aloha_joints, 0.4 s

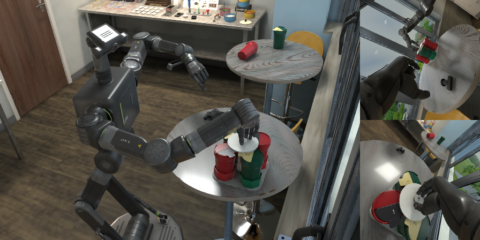R joints 90 24 -60 55 103 -92 -52, 566 -119 1206, 1 1 -100, 6 100 1, 21, tips 15 29 124, 21 65 125, 4 65 126, -13 60 122, -27 61 109. L joints 77 100 -70 132 131 -32 -65, 357 259 1191, 55 -25 -80, -22 88 -42, 48, tips 15 -3 125, 15 -90 126, 6 -44 74, -10 -40 66, -21 -39 59. Torso joints 392. Base. Camera 591 -1115 2014, -21 78 -59, 98 21 -6
[1.349, 1.747, -1.229, 2.304, 2.287, -0.566, -1.142, 0.50, 0.015, -0.003, 0.125, 0.015, -0.090, 0.126, 0.006, -0.044, 0.074, -0.010, -0.040, 0.066, -0.021, -0.039, 0.059, 1.569, 0.417, -1.051, 0.968, 1.800, -1.598, -0.908, 0.22, 0.015, 0.029, 0.124, 0.021, 0.065, 0.125, 0.004, 0.065, 0.126, -0.013, 0.060, 0.122, -0.027, 0.061, 0.109, 0.392, 0.000, 0.000, 0.000]

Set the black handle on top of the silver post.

[1.281, 1.692, -1.326, 2.365, 2.127, -0.569, -1.512, 0.50, 0.015, -0.003, 0.125, 0.015, -0.089, 0.126, 0.006, -0.044, 0.074, -0.010, -0.040, 0.066, -0.021, -0.039, 0.059, 1.565, 0.416, -1.052, 0.967, 1.799, -1.597, -0.911, 0.07, 0.015, 0.051, 0.116, 0.021, 0.051, 0.121, 0.005, 0.054, 0.121, -0.013, 0.060, 0.122, -0.028, 0.062, 0.109, 0.392, 0.000, 0.000, 0.000]
